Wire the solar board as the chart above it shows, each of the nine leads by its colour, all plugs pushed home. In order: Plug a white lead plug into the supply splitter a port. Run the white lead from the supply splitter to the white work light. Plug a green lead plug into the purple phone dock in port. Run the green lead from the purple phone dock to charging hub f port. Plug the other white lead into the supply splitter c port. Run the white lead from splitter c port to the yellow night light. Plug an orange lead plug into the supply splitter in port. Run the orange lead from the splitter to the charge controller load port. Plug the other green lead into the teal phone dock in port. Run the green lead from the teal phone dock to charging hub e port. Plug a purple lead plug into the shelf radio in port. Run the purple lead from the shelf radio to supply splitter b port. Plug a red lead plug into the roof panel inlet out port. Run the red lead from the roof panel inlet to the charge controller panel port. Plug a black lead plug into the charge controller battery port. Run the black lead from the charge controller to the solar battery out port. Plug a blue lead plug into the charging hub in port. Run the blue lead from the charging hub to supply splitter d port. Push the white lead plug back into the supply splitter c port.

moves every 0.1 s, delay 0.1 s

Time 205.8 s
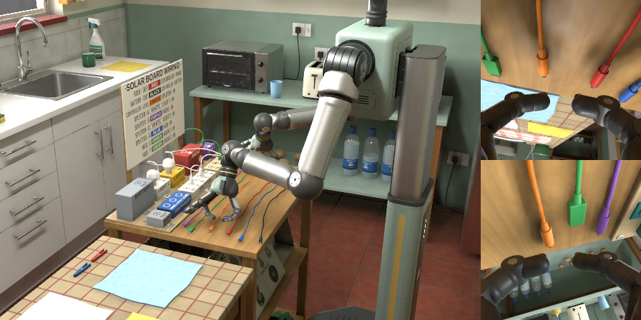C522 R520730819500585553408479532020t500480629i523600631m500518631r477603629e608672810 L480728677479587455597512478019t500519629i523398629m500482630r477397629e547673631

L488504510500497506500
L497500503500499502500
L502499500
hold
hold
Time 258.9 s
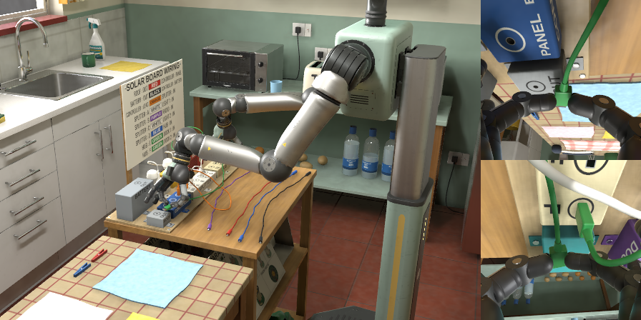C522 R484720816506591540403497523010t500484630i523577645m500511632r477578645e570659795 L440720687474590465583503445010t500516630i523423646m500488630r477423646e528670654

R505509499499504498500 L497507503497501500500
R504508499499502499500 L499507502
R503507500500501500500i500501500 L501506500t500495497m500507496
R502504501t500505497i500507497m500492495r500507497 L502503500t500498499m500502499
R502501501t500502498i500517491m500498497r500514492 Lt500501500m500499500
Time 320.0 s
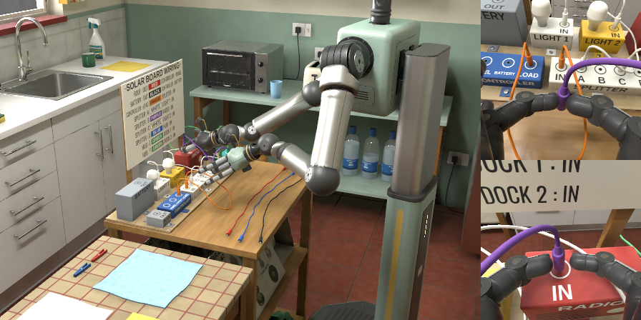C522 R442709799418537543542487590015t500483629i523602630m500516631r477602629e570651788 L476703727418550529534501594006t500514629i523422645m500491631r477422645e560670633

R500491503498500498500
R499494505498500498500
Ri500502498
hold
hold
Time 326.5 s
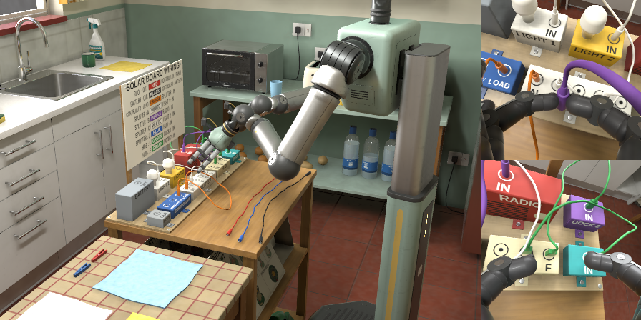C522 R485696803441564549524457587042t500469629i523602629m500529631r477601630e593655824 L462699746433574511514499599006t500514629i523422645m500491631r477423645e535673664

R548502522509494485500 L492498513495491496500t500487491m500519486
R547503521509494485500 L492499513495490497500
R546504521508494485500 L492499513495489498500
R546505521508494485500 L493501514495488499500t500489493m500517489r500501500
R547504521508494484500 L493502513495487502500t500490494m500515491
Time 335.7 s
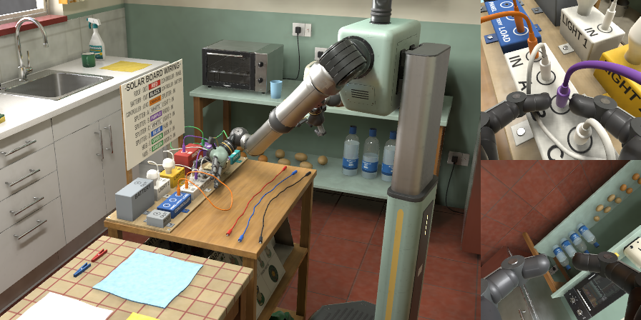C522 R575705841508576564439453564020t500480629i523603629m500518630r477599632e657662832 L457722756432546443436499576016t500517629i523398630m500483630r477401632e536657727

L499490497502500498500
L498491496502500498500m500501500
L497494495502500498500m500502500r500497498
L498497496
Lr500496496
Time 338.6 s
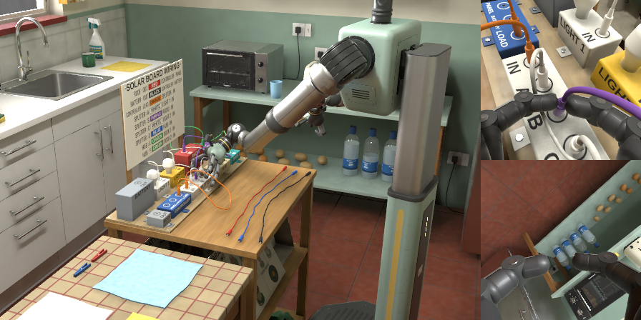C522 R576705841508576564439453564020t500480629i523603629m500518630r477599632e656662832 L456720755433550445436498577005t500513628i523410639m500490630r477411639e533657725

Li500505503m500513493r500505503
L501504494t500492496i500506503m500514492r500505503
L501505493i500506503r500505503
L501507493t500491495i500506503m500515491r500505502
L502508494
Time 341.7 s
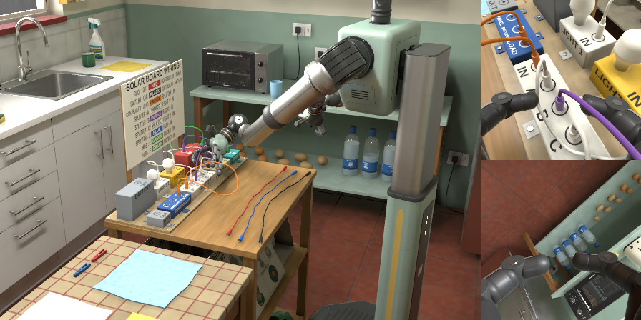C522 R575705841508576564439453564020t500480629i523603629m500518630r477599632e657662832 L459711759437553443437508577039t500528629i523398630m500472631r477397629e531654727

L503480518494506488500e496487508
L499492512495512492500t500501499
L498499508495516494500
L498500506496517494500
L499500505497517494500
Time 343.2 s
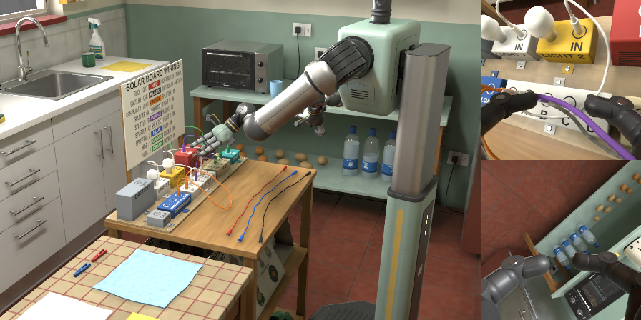C522 R575705841508576564439453564020t500480629i523603629m500518630r477599632e657662832 L462707770428568485522543588042t500531629i523398630m500471631r477397629e515655701

L510502492495517496500
L511501491495517496500
L512501491496517496500
L513501490495517497500
L514501488494516497500
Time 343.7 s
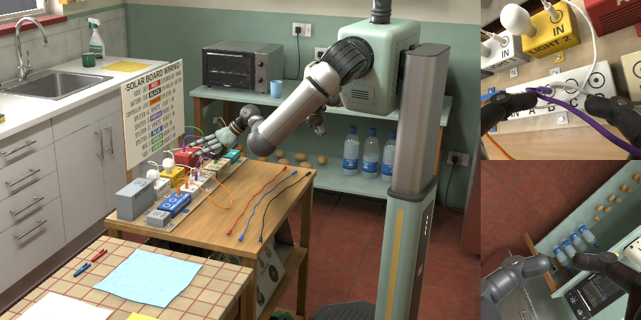C522 R575705841508576564439453564020t500480629i523603629m500518630r477599632e657662832 L468708766431573502552547571042t500531629i523398630m500471631r477397629e518662685

L514501488494516497500
L515501488494517498500
L516500487493516499500
L517499487491516499500
L517500486490515499500
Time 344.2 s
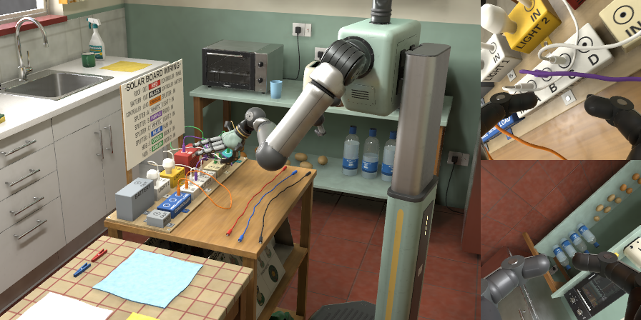C522 R575705841508576564439453564020t500480629i523603629m500518630r477599632e657662832 L476708760436576512572553544042t500531629i523398630m500471631r477397629e525667670

L518500486490515499500
L518499487489514500500
L518499487488513500500
L517498488487512500500
L518498488486512500500
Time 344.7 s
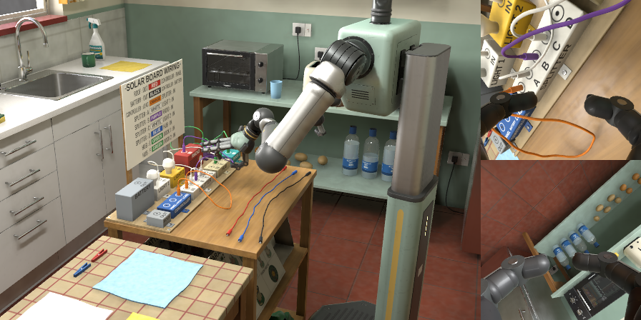C522 R575705841508576564439453564020t500480629i523603629m500518630r477599632e657662832 L486708753441579512580558511042t500531629i523398630m500471631r477397629e524665660

L516497489486511500500
L517497489485510500500
L517497490484508501500
L516496491484507501500t500497500m500502500
L514497492484507500500t500494500m500505500
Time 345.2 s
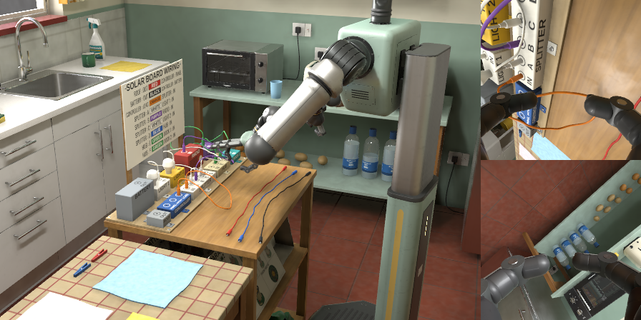C522 R575705841508576564439453564020t500480629i523603629m500518630r477599632e657662832 L494707747441580500579558479042t500531629i523398630m500471631r477397629e516658660

L513497493485506500500t500491500m500509500
L510497495489503500500t500496500m500505500
L506497497492502500500t500497500m500505500
L505498497493502500500m500504500
L505498497494501500500t500498499
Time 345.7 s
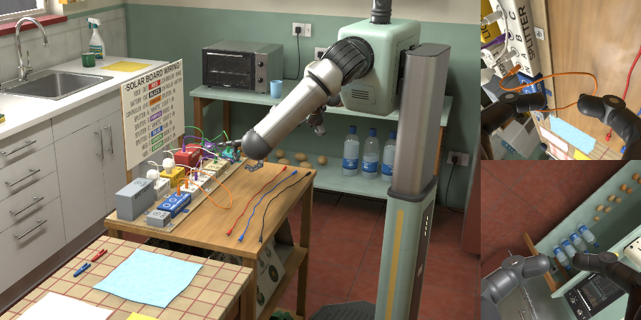C522 R575705841508576564439453564020t500480629i523603629m500518630r477599632e657662832 L499706744440579488576552460028t500524630i523398630m500479631r477397629e514657665

L505498497494501501500t500497499
L505498497494502501500t500501499
L504499498495501500500t500498499i500501501m500505498r500501501
L504499498496500500500t500499500i500499500m500501500r500501500e505505503
L503499498498500500500t500499500m500501500
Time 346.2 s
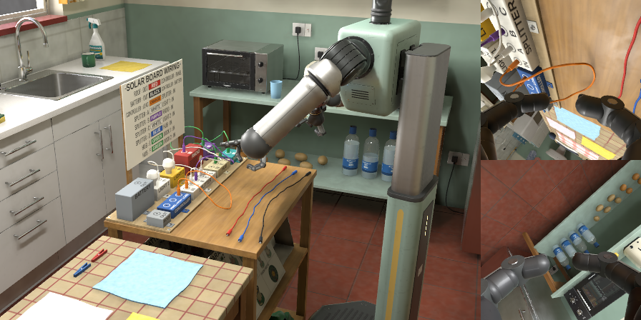C522 R575705841508576564439453564020t500480629i523603629m500518630r477599632e657662832 L502706743439577481575548453022t500522629i523398630m500483630r477397629e513657669

Lt500496499i500502502m500505498r500502501
Lt500498500i500500499m500499500r500496496
Li500499499m500498501r500496496
Lr500493494
Li500496497r500496496
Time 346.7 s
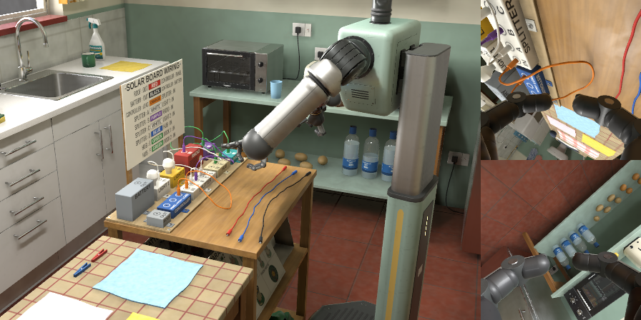C522 R575705841508576564439453564020t500480629i523603629m500518630r477599632e657662832 L502705743439577480575547453019t500520629i523400631m500483630r477401633e514658669

L500500500i500497497
Li500499499
Lr500499499
hold
hold
B500503504
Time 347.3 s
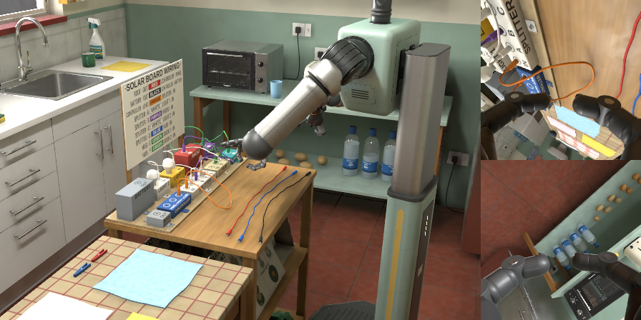C522 R575705841508576564439453564020t500480629i523603629m500518630r477599632e657662832 L502706743439577480575547453020t500520629i523398629m500482631r477397629e514658669

B500511517
L500500498 B500522533
B499533549
B498540559
B498543565
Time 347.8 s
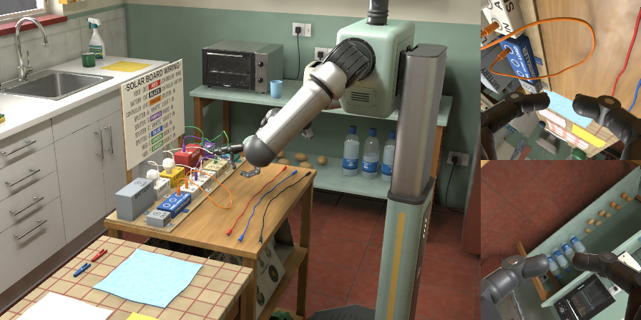C522 R556705826500577564432453556020t500480629i523603629m500518630r477599632e641662828 L494706721442576473580547462020t500520629i523398629m500482631r477397629e515658652

B498543564
B498538557
B499531547
B500519532
B500508514
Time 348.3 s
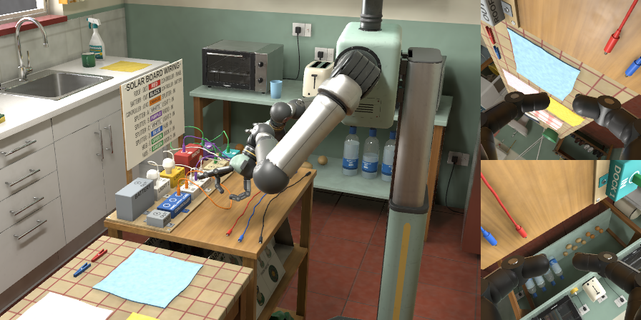C522 R526704790487576564422453540020t500480629i523603629m500518630r477599632e608662810 L488706674449577462586547479020t500520629i523398629m500482631r477397629e523658611

hold
hold
hold
hold
hold
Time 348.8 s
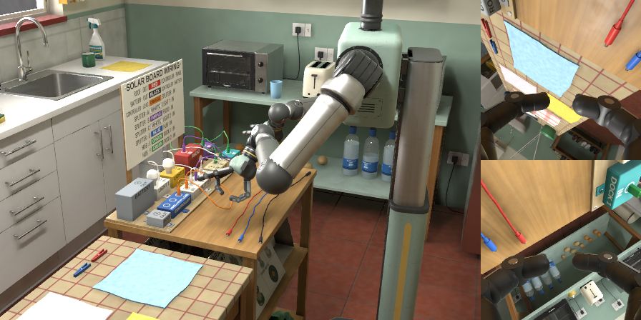C522 R525705790486576563421453540020t500480629i523603629m500518630r477599632e604662808 L488706673449577461586547480020t500520629i523398629m500482631r477397629e524658607

R508508507498500498500 L500510501500503498500
R515519518496500495500 L499522505499506496500
R519526526495500493500 L500530505498504493500
R520529530495500492500 L499534502497501490500
R520533529496500491500 L500535498497499488500
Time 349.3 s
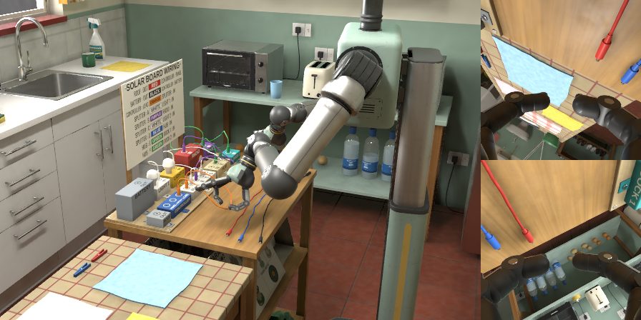C522 R531714798493581558418462542020t500480629i523603629m500518630r477599632e613662808 L487716674454580461589539475020t500520629i523398629m500482631r477397629e528662608

R518533525496500490500 L502531495497498488500
R515529518497500491500 L503524495498497490500
R510520509498499493500 L503513497499497494500
R506511504 L502506498499499497500
hold
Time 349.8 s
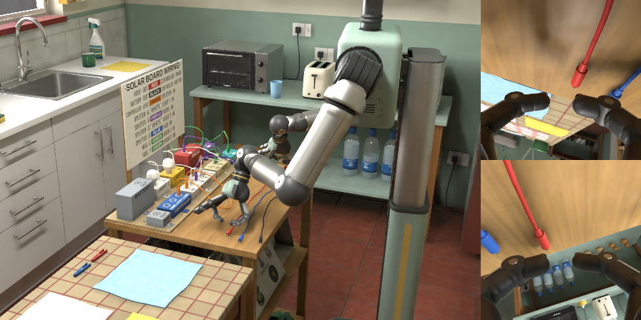C522 R539729808506585553413479544020t500480629i523603629m500518630r477599632e622666800 L488729673471585456595521478020t500520629i523398629m500482631r477397629e538671616

hold
hold
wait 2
R500498500
hold
hold
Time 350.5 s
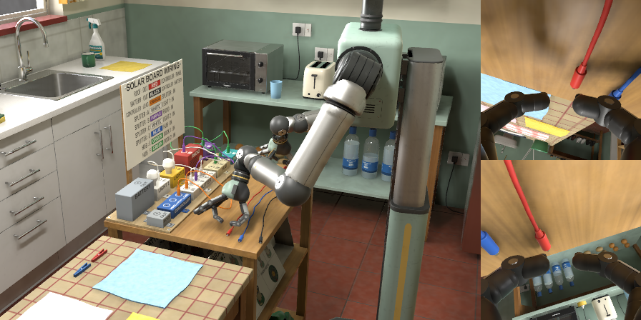C522 R539729809506585553413479544020t500480629i523603629m500518630r477599632e622666800 L488730673470585456595521477020t500520629i523398629m500482631r477397629e538671616

hold
R507507499500494499500 L506504501500504500500
R513514500500490499500 L510510502500508499500
R511516500500493500500 L508513501
R504514500 L504513500500502500500
R501512499 L501512500
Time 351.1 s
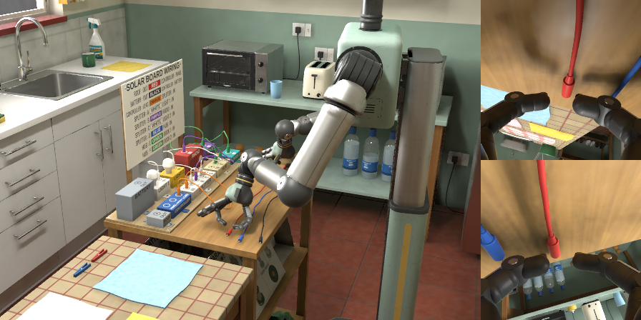C522 R542734809502584554409480535020t500480629i523603629m500518630r477599632e626664802 L491733674468585458593520470020t500520629i523398629m500482631r477397629e539672615

R500508499 L499509500
R500504499 L500504499
Rt500499501 L501502499
R500502499
Rt500498502 Lt500501502
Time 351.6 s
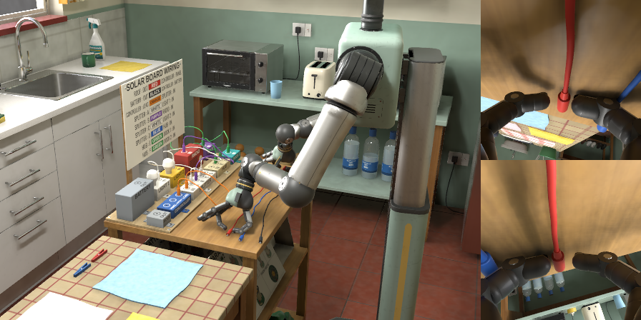C522 R542738809502585553408480535019t500481628i523603629m500518630r477599632e625664802 L491737674468585458593520470019t500519628i523398629m500482631r477397629e540672616

hold
L500500498t500502503
Rt500498503 L500499497
Rt500497503 L500501496
L500504496
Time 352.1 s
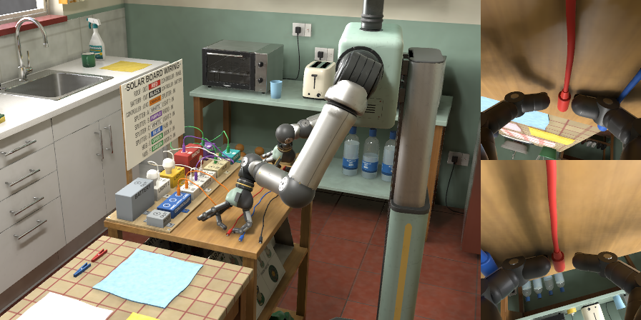C522 R542738809502585553408480535019t500481628i523603629m500518630r477599632e625664801 L491737674468585458593520470019t500519629i523398629m500482631r477397629e540672616

Rt500497503 Lt500502502
hold
Rt500496504 Lt500503503
hold
Lt500504503
R501503500 L499503495
R501503501t500499502m500498500r500503497 L499503494t500501502m500502500
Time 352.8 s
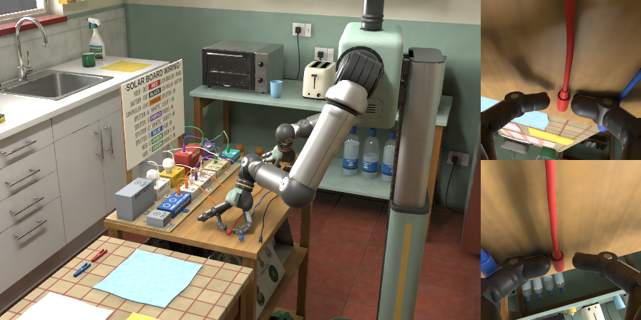C522 R542737809502585553408480535019t500481628i523603629m500518630r477599632e625664801 L491737673468585458593520470019t500518628i523398629m500482631r477397629e540672616

Rt500503501m500495500 L499503494t500497501m500505500
Rt500504501 Lt500497501
Rm500495500 L500503497500500501500t500497501m500505500
R500503501t500503501m500495500 Lt500497501m500505500
Rt500503501m500495500 Lm500505500
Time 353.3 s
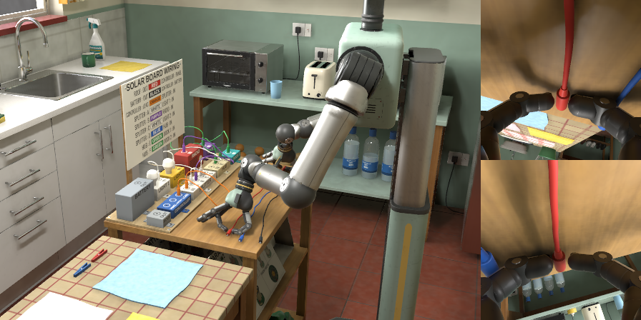C522 R543738809502585553408480535012t500484628i523603629m500513630r477598633e626664801 L491737672468585458593520470011t500516628i523398629m500487631r477397629e541672615

Rt500503501m500495500 Lt500497501m500505500
Rt500503501m500500501 Lt500501501m500502499
Rt500499500m500498498 Lt500499500i500503502m500505497r500503503
Rt500500499i500495504m500495497r500501499 Lt500498500i500506505m500506497r500506505
Ri500494505r500498501 Lt500498500i500506505r500506505
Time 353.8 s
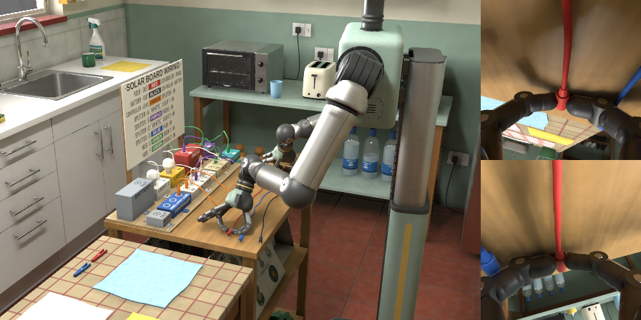C522 R543738809502585553408480535006t500487628i523603629m500511631r477598633e626664801 L491737672468585458593520470007t500514628i523398630m500490631r477398629e541672615

Rt500501500i500494505r500497503 Li500506505r500506505
Ri500494505r500497502 Li500506505r500506505
R500500500i500494505r500499501 L499501498i500507505r500507505
R500499500i500493505r500499501 L499499498
R501497500i500496503r500497502 L499498498i500502501
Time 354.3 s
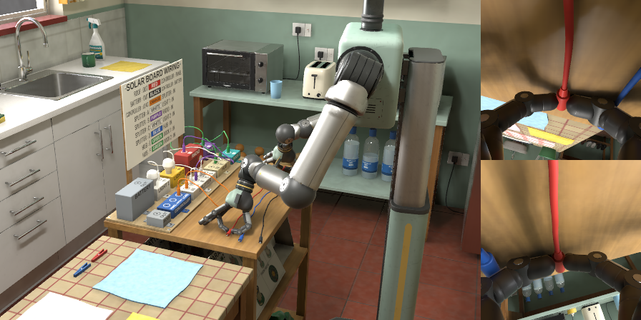C522 R542738809502585553408480535006t500485627i523595636m500509630r477593637e625664801 L490737672468585458593520470006t500514628i523407637m500490631r477407637e541672615

R501496500r500499501 L500497499i500502501r500504502
R501495500i500499501 L501495499m500504498
R501493499i500501499m500498499 L502493499r500501501
R501491499i500503498r500502498 L501491499t500498499r500499499
R501490499i500504497r500502498 L501490499i500499499r500498499
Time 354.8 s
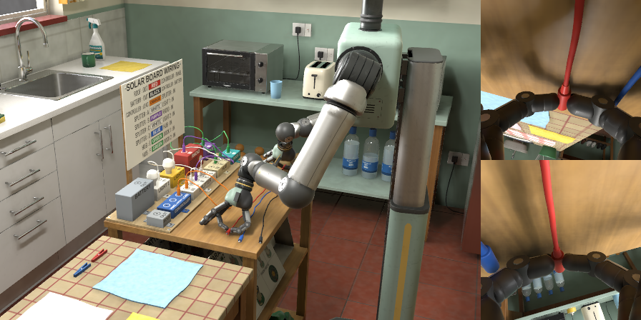C522 R542736810501585553409480535006t500485628i523591639m500509630r477593637e626664802 L490735672468585458593521470006t500515629i523411640m500491631r477413640e540672614

R501487499 L500488499
R501485500i500504497r500498501 L500486499
R500490500 L500490499i500498499r500499499
hold
hold
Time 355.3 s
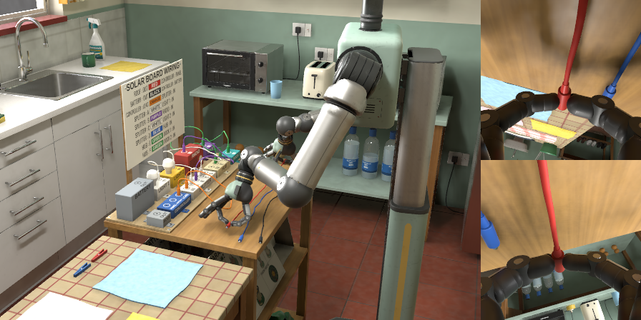C522 R542730810501585553409479535006t500485628i523594636m500509630r477592637e628663802 L490729672468585458593521470006t500515629i523410639m500491631r477410639e539671612

L501500499
R501499499
hold
hold
R502500499
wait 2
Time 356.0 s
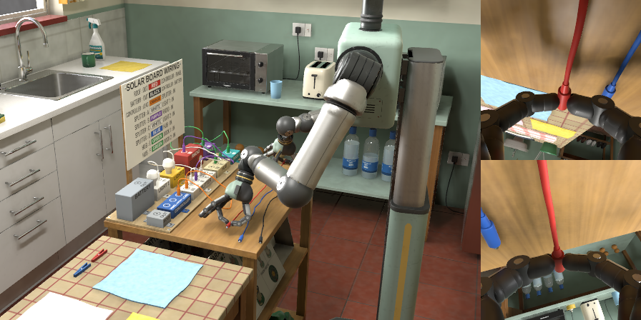C522 R543730809501585553409480535006t500485628i523595636m500509630r477592638e628663802 L490729672468585458593521470006t500515629i523409638m500491631r477410638e539671612

hold
R506494497502500504500t500504498m500495498r500498501 L506496497501500503500t500496498i500501500m500506496
R511489495503500508500t500506497i500498501m500492496r500495503 L511492495502500506500t500494497i500503502m500509495r500504503
R513489495503500509500i500496502r500493504 L514489494503500508500i500506503r500506504
R511489495503500509500t500506497i500496503r500493504 L515489494503500509500i500507504m500510495r500507504
R508491495503499508500i500499501m500491495r500493504 L512491495503500509500i500507504r500506503
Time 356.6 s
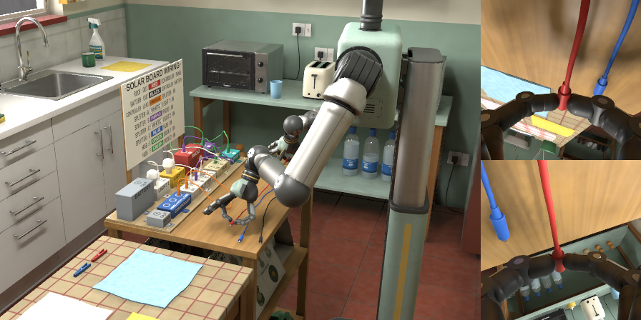C522 R546727808494582556411470534006t500486628i523591639m500509631r477588640e629654811 L494726670461583460591529471006t500515629i523412640m500491631r477412640e536667607

R506492495503499508500t500507497i500501499m500490495r500494503 L510492496503500508500i500507504r500505503
R506492495502500508500t500508496m500488493r500495503 L509492496503500508500i500506503r500505503
R507492496502500507500t500509495m500486492 L509491495503500508500
R506492497502500506500t500508495i500497502m500487492r500497501 L507489497503500508500r500502501
R503490498502501506500t500506497i500495503m500491495 L504487498503499508500
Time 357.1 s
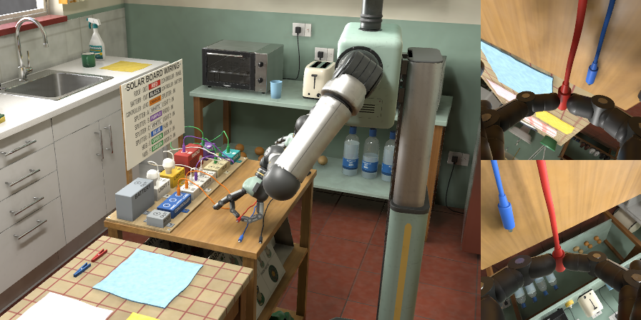C522 R549722807481577561416455531006t500486629i523589640m500509631r477580645e620637826 L499722669448578465585545472006t500515629i523421645m500491631r477420645e528659601

R501490498501501506500 L501485499504499508500
R501491499501500506500 L500484500504500509500
R501490499502500506500t500506496i500498501 L499483500503500509500
R500490499502500505500i500498501 L498486501503500508500
R500490499502500505500 L492495502507498504500
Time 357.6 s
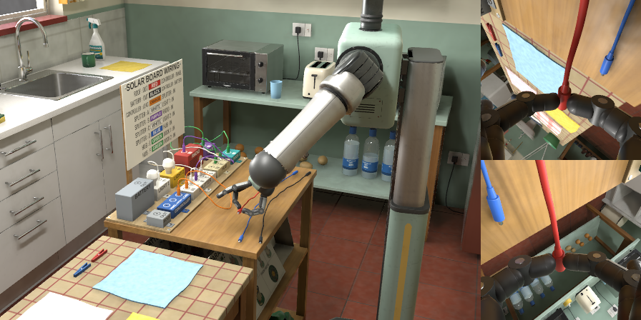C522 R550717807472572563422444529006t500486629i523584643m500509631r477577645e611629831 L500713669436570470576560476006t500515629i523422645m500491631r477421645e519650601

R500490498502501506500 L485505503510496500500
R494489493501501507500 L482510501511495498500
R487490486499502507500i500498501 L483511501511495498500t500493496m500511493r500501500
R479491476496503508500 L484510499511494499500t500492495m500512492
R471492468493503509500 L485509498512493500500t500490494m500514490
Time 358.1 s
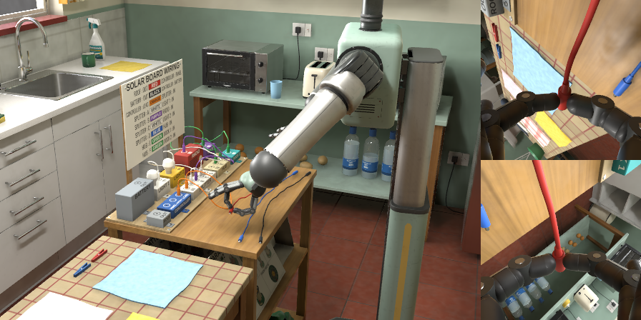C522 R546711804465568565430435530006t500486629i523583643m500509631r477577645e607629831 L492716670436574477577564492006t500515629i523422645m500491631r477421645e521650598

R466492464492503509500 L485508497512493501500t500491495i500501500m500513491r500501500
R467493464492502508500 L486507496511493502500t500493496m500511493
R466494464491501508500 L486507495511493502500m500510494
R466494465491501508500e479520486 L486505495511493502500
R466493464490501508500 L486504494511492502500
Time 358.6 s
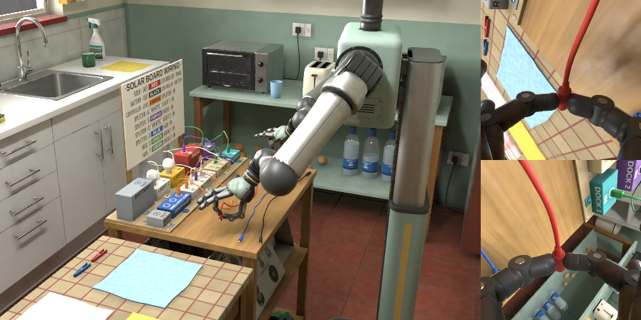C522 R528708785457571556442431543006t500486629i523581644m500509631r477577645e599642824 L483720669438577484575564516006t500515629i523423645m500491631r477423645e528653593

R466494464490500508500 L487503493511493502500
R467495465491499507500 L487502492511493503500
R466494464490499508500i500499500 L486502491511493503500r500499500
R466495465490499508500 L486501490511493503500
R466496465490499507500t500507496i500499500m500490495 L488500489511493504500
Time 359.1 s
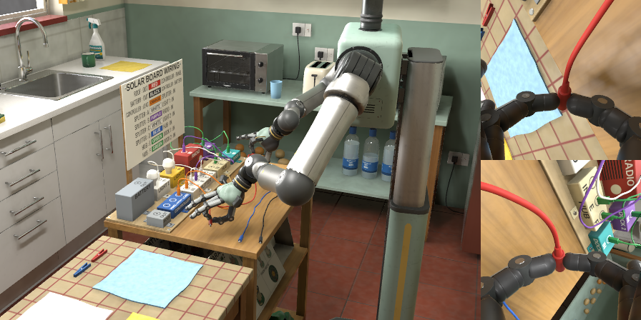C522 R509705765447573543452432556006t500486629i523581644m500509631r477577645e587652815 L475722665437577492569561540006t500515629i523423645m500491631r477423645e538658588

R466496464489499507500t500506496i500498501m500491495 L487499489511493504500
R468496465489498507500m500490494 L487498488511493504500
R467496466490498507500t500508495i500498501m500488493 L487497487511494504500
R466497465489498507500t500509494m500486491 L487495486511494504500
R467498465489498507500t500510493m500484490 L488495486511494504500
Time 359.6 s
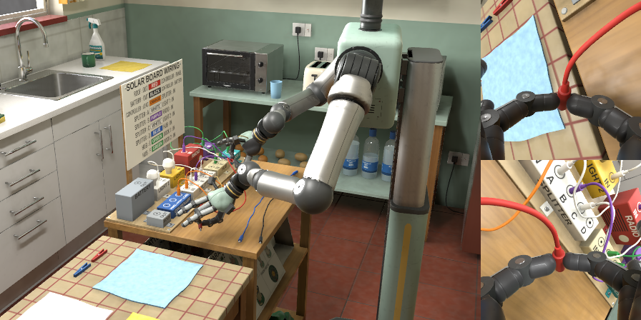C522 R489703745437572528459439568005t500486629i523579645m500509631r477577645e573656805 L467722659432573499558555560006t500515629i523423645m500491631r477422645e549660584

R468498465489498507500t500511492m500482488 L488494486511494504500
R467498465488498507500t500512492m500481487 L488493485511494504500
R467499465487497507500 L488492485511495504500
R467500465487497507500e474491484 L489490484512496504500
R468501466488498507500e475492482 L490489484512496504500
